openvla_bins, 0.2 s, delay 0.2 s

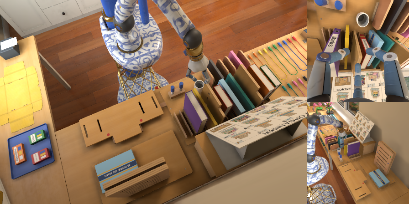R 235 -119 1006, 33 51 79, 94 -20 -26, 48, tips 0 -32 147, 28 16 147, -27 16 147. Base. Camera 1129, -9 -42 -90

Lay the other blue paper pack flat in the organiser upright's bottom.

160 124 142 114 110 118 85 128 128 128 128 128 128 128 128 128 128 128 128
